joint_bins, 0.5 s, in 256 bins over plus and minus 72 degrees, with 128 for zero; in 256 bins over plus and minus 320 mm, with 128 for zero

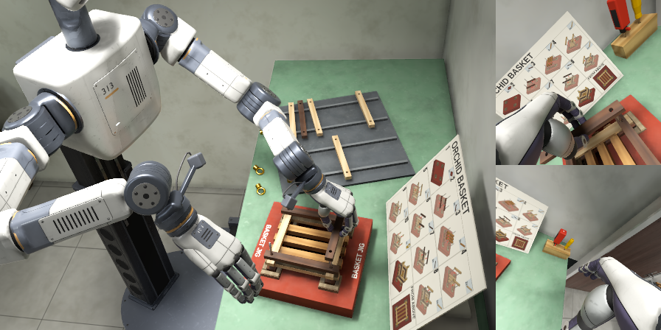R joints 106 61 -93 102 -105 71 -136, 600 -301 428, 0 0 -100, 100 0 0, 96, tips 15 -12 123, 21 106 124, 4 106 125, -13 107 122, -28 104 102. L joints 48 10 -51 79 12 -83 55, 658 47 175, 0 -1 -100, -99 -16 0, 14, tips 15 -32 124, 24 -61 125, 7 -61 125, -10 -43 56, -22 -42 51. Torso joints 840. Base. Camera 968 -679 1198, -43 57 -70, 86 49 -12

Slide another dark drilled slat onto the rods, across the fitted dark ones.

128 128 128 128 128 128 128 255 128 128 128 128 128 128 128 128 128 128 128 128 128 128 128 127 128 128 127 128 130 128 0 128 128 128 128 128 128 128 128 128 128 128 128 128 128 128 128 128 128 128
